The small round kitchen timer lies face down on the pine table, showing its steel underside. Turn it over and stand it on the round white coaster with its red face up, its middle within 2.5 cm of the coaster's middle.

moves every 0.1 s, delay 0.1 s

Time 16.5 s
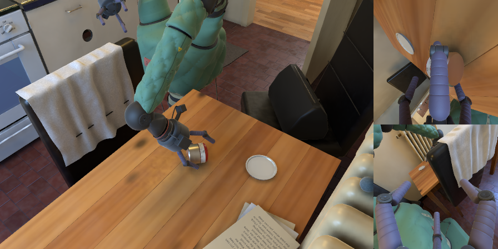C545 R430635525540526412410491457102e419537608 L505679400562578511424563486092e506579451

L502502501496500522500
L502502501496500522500
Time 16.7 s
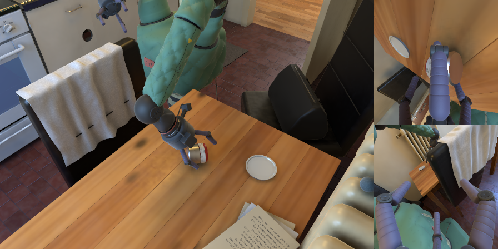C545 R430635525540526412410491457102e419537608 L505679400554584509418555486092e509576452

L501501501496500521500
L501501502496500521500
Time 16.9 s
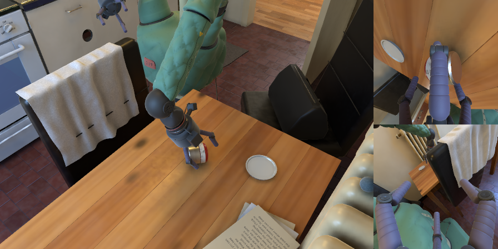C545 R430635525540526412410491457102e419537608 L505680400540591507410540484092e516570455

L501502502496500521500
L501502502496500522500
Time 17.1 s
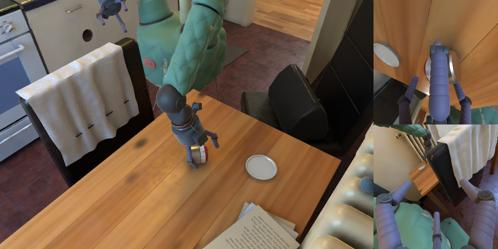C545 R430635525540526412410491457102e419537608 L505681400528596505405528484092e521567457

L500502501496500522500
L500502501496500522500
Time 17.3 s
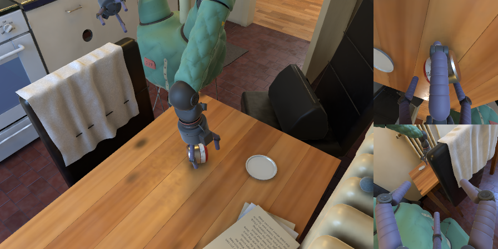C545 R430635525540526412410491457102e419537608 L505682400518598503403518483092e523566458

L500503501496500521500
L500502501496500520500
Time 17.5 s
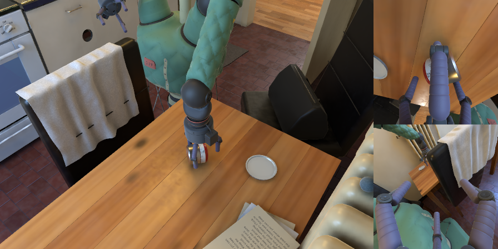C545 R430635525540526412410491457102e419537608 L505683400502600500401502483092e529563460

L500502501497500518500
L500501500497500514500
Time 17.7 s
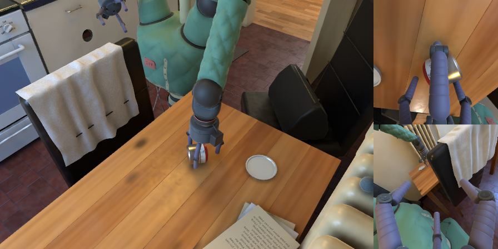C545 R430635525540526412410491457102e419537608 L505683400490600498402490483092e533562461

hold
hold
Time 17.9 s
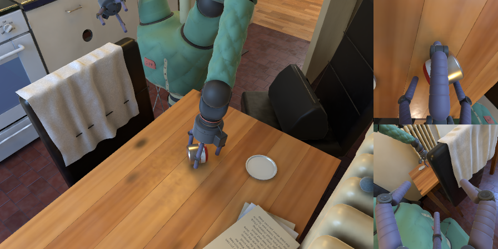C545 R430635525540526412410491457102e419537608 L505684400484599497403484483092e535562462

hold
hold
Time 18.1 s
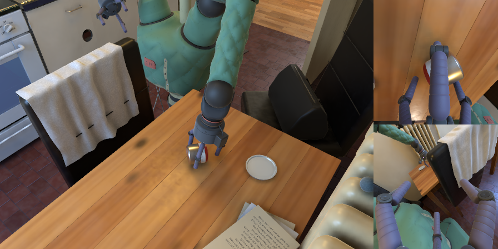C545 R430635525540526412410491457102e419537608 L505684400483599497403483483092e535562462

L500498501500500501477
L500499501
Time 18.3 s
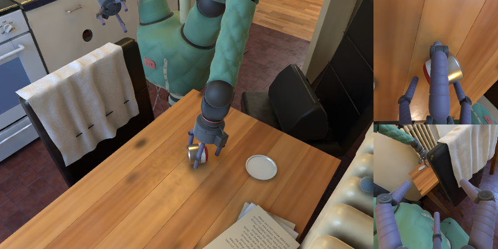C545 R430635525540526412410491457102e419537608 L505684400483599497403483483092e535562462

hold
hold
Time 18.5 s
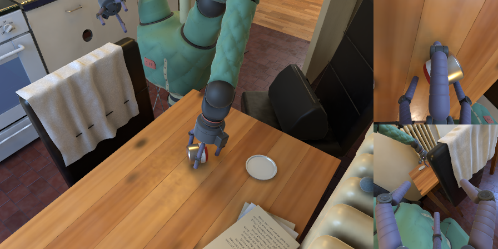C545 R430635525540526412410491457102e419537608 L505684400483598497403482483081e535563462

hold
L500497502500500499500
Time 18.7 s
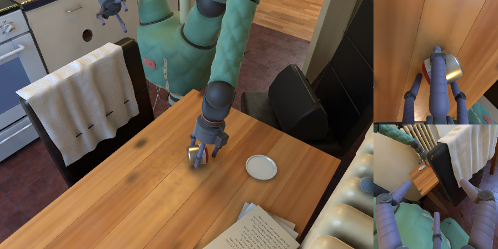C545 R430635525540526412410491457102e419537608 L505684400482598497403482483072e535563462

L502492501501501495500
L504486501502502491500
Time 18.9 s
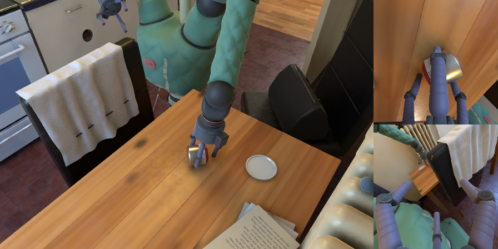C545 R430635525540526412410491457102e419537608 L505684400484599498403484484072e535562462

L508479499502504485506
L513474498502505481500
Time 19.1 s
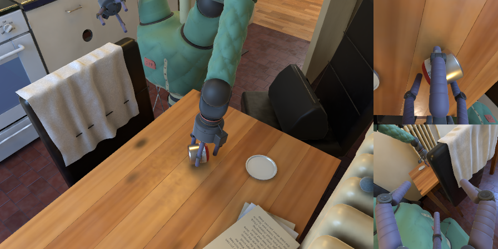C545 R430635525540526412410491457102e419537608 L506681400492600499401492485072e533561462

L518473497502505478500
L522474496502505477500
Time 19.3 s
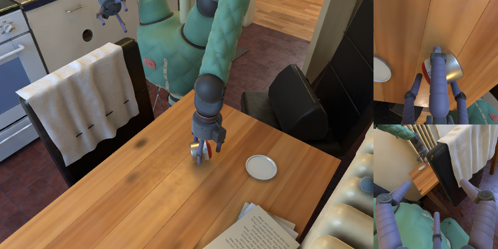C545 R430635525540526412410491457102e419537608 L509676399505600500401505489072e531560463

L526476496502505476500
L528479496502505476500
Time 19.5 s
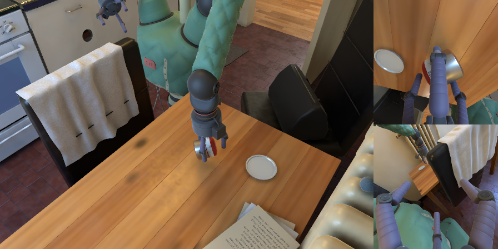C545 R430635525540526412410491457102e419537608 L514673399519598501402519492072e529560463

L530481495501506476500
L532484495501506477500
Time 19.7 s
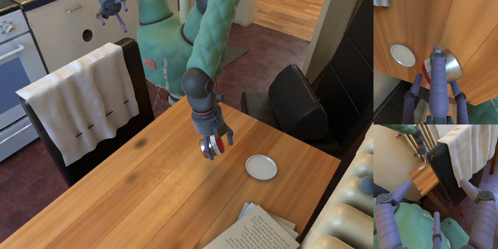C545 R430635525540526412410491457102e419537608 L519669397533595501406533495072e527560462

L533486495501506477500
L534488495500505476500
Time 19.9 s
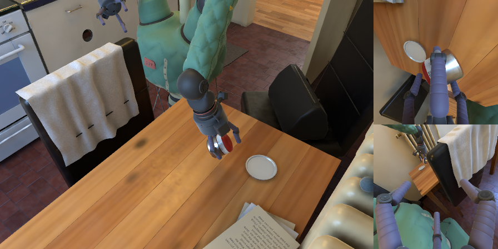C545 R430635525540526412410491457102e419537608 L525667396545589500411545499072e526561461

L534491495500505476500
L534494495499506476500
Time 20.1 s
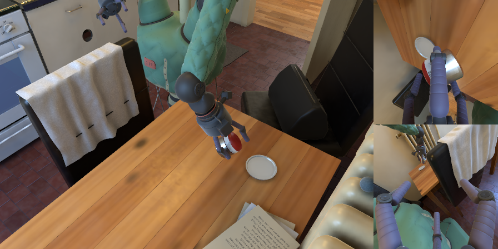C545 R430635525540526412410491457102e419537608 L531666395558582499418558501072e525563460

L533497496499506476500
L532498496499506476500
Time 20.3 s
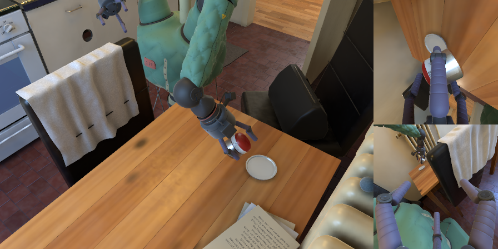C545 R430635525540526412410491457102e419537608 L537665394568573496427569504072e524565458

L530501496498506477500
L528503496498506477500
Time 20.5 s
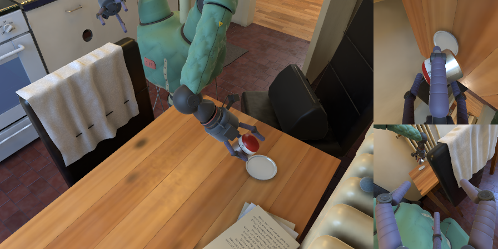C545 R430635525540526412410491457102e419537608 L541665393576565494435576505072e524567457

L525506497497506477500
L522508498497506476500
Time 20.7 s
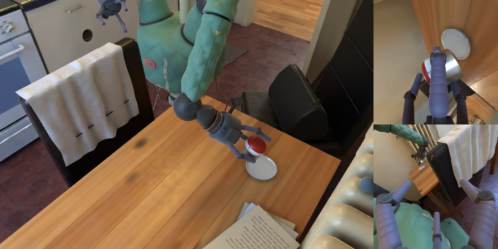C545 R430635525540526412410491457102e419537608 L546666392584554490446584506072e523571455

L517511499497506476500
L513513500497506477500
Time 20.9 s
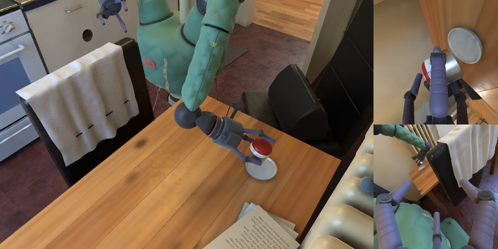C545 R430635525540526412410491457102e419537608 L550669391591538485462592506072e522579451

L509513500497505480500
L506511501497504485500
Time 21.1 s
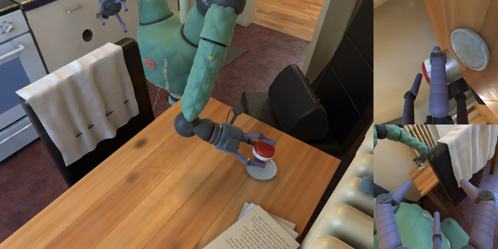C545 R430635525540526412410491457102e419537608 L552671391594528482472596505072e522583450

L502506501498503491500
hold
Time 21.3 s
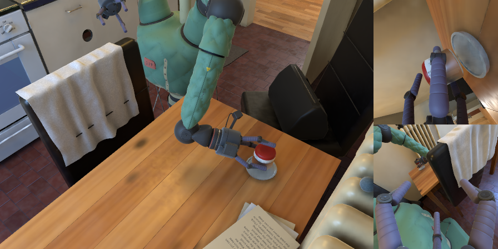C545 R430635525540526412410491457102e419537608 L553673391596520479481598504072e521589448

hold
hold
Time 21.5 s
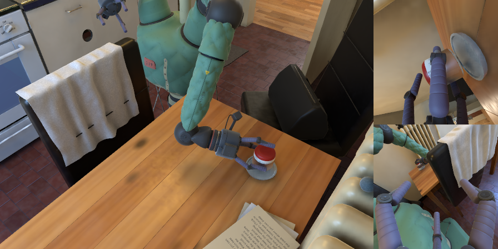C545 R430634525540526412410491457102e419537608 L553674391596518478483598504072e521591447

L501503502
L501508502500499499500
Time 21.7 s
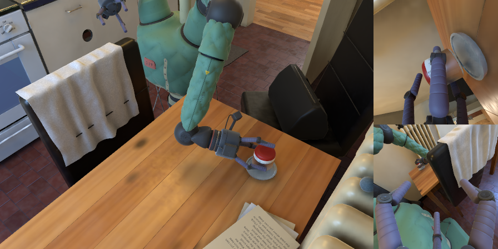C545 R430634525540526412410491457102e419537608 L553674391596518478483598504072e521591447

L500510501
L500508501
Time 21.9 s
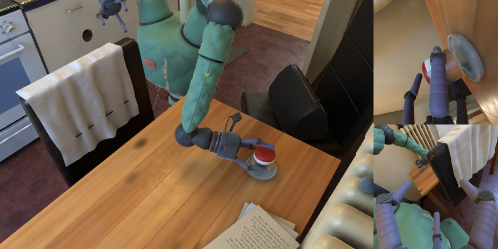C545 R430635525540526412410491457102e419537608 L553676391596517479483598504072e520592447

L500504501
L500501501
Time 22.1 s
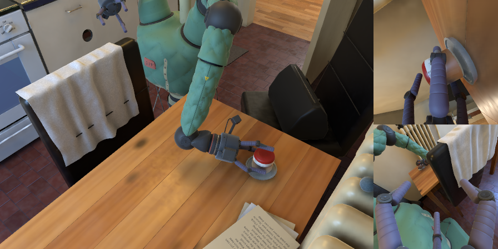C545 R430635525540526412410491457102e419537608 L553678391596517479484599504072e520595446

hold
L500499501499500500530
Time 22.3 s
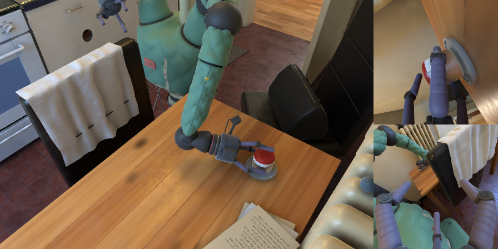C545 R430634525540526412410491457102e419537608 L553678391596517479484599503072e520595446

hold
hold
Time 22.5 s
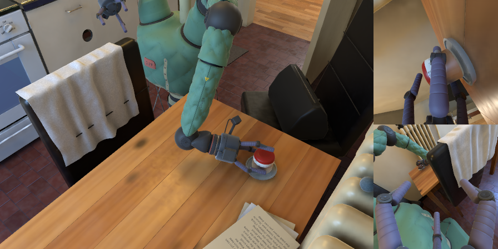C545 R430635525540526412410491457102e419537608 L553678391596517479483599503073e520595446

L500498501
hold
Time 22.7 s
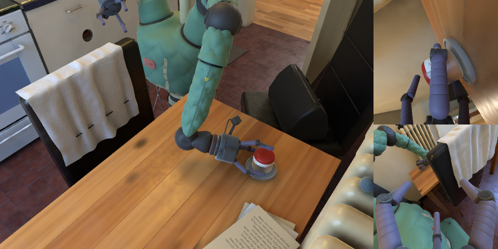C545 R430635525540526412410491457102e419537608 L553678391596517479483599503100e520595446

hold
hold
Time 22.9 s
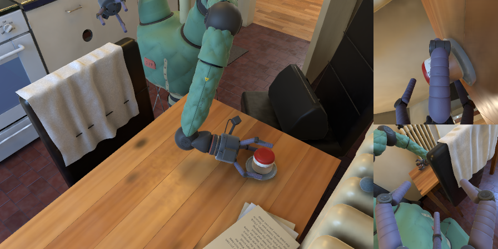C545 R430635525540526412410491457102e419537608 L553678391596517479483599503102e520595446

L491490503501500503500
L483482505502500507500
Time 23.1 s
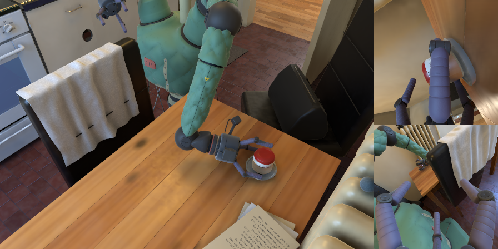C545 R430635525540526412410491457102e419537608 L553678391596517479483599503102e520595446

L476472506503501513500
L474467507504501517500
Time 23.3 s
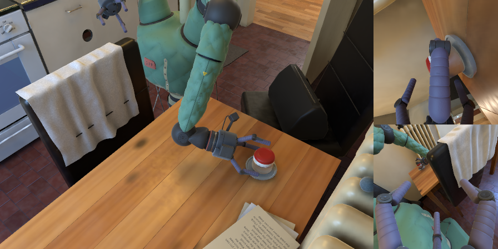C545 R430635525540526412410491457102e419537608 L548673392595524479476597505102e519587448

L475462506504500519500
L476461506504500519500
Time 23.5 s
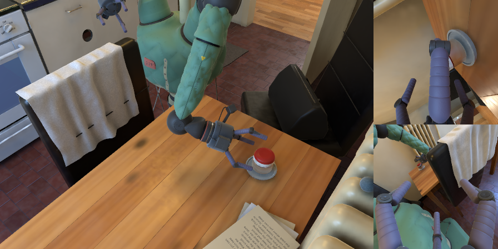C545 R430635525540526412410491457102e419537608 L544667393591535479466594508102e519578452

L478459505504500520500
L480459505505500519500
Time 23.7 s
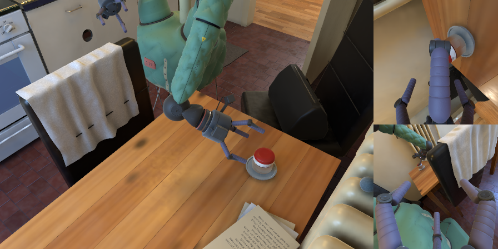C545 R430635525540526412410491457102e419537608 L540660394587546480455589510102e520569457

L484464504504500517500
L488472504503499513500
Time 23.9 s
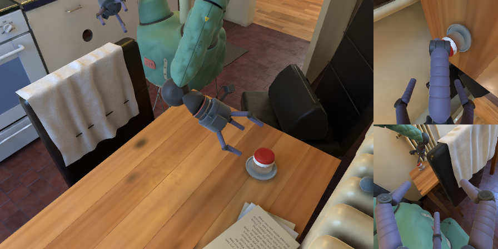C545 R430635525540526412410491457102e419537608 L536654395581556481446583513102e522561462

L493483502502499508500
hold
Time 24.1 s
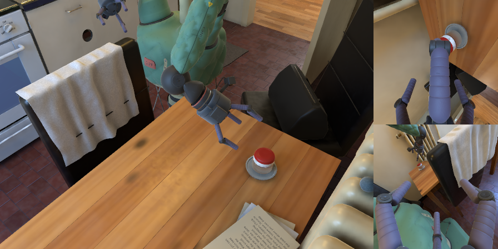C545 R430635525540526412410491457102e419537608 L535651395578560482442580513102e522559463

hold
L500497501
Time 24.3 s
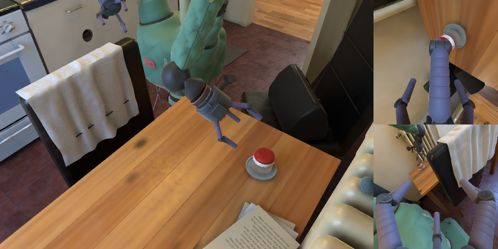C545 R430635525540526412410491457102e419537608 L534650395577562483440579514102e523558464

hold
hold
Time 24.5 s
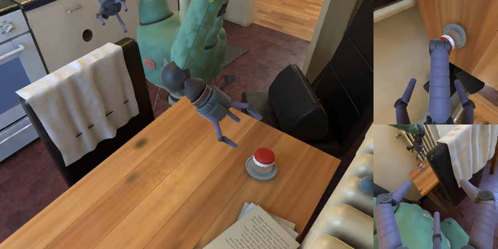C545 R430635525540526412410491457102e419537608 L534650395577562483440579514102e523558465

hold
hold
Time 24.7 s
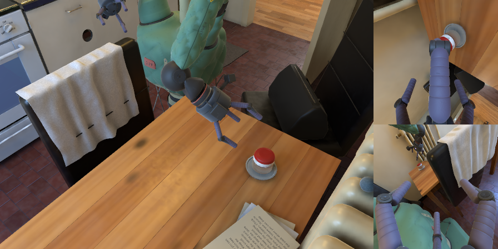C545 R430635525540526412410491457102e419537608 L534650395577562483440579514102e523558465

hold
hold
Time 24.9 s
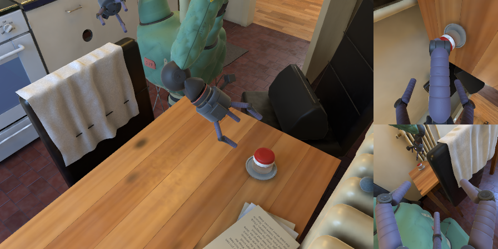C545 R430635525540526412410491457102e419537608 L534650395577562483440579514102e523558465

hold
hold
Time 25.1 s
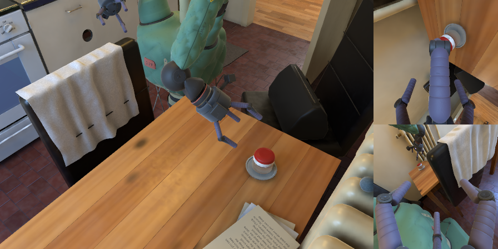C545 R430635525540526412410491457102e419537608 L534650395577562483440579514102e523558465

hold
hold
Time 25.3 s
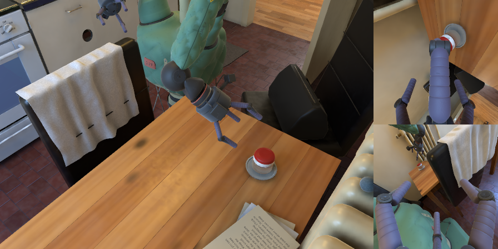C545 R430635525540526412410491457102e419537608 L534650395577562483440579514102e523558465

hold
hold
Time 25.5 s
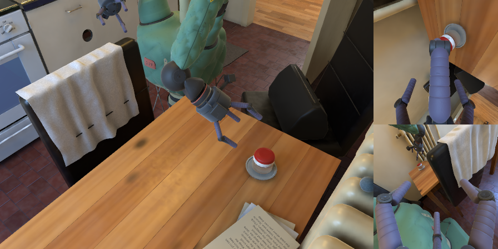C545 R430635525540526412410491457102e419537608 L534650395577562483440579514102e523558465

hold
hold
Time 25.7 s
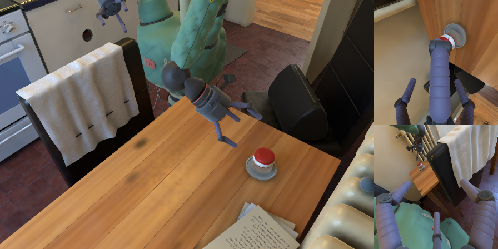C545 R430635525540526412410491457102e419537608 L534650395577562483440579514102e523558465

hold
hold
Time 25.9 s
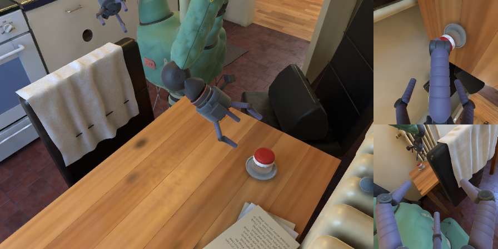C545 R430635525540526412410491457102e419537608 L534650395577562483440579514102e523558465

done
